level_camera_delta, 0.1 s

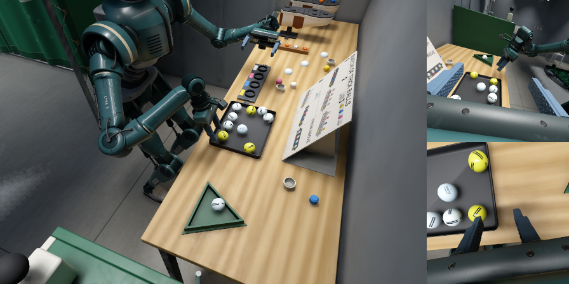R 7 696 669, 34 93 -9, -30 1 -95, 51. L 177 545 977, -38 7 -92, -93 -3 37, 110. Base. Camera 794, 0 75 67, 100 0 0

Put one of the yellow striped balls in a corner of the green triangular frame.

R504507539504509497500 L500500500 B500500500
